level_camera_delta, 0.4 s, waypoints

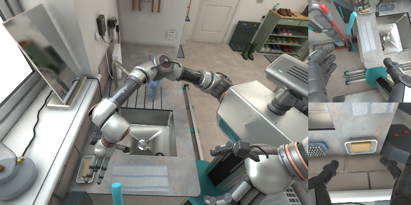R -192 645 290, -43 90 -2, 5 0 -100, 88, tips 0 -55 145, 23 101 131, 0 51 147, -23 100 131. L 177 371 129, -51 85 13, 25 0 97, 103, tips 0 62 145, 23 -59 147, 0 -59 147, -23 -59 147. Base. Camera 780, 5 71 70, 100 -7 0

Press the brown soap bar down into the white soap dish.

R518478505500500499512t500495500i500502498m500507500r500502498 L500500500500500500501t500500500i500500500m500500500r500500500 B500500500
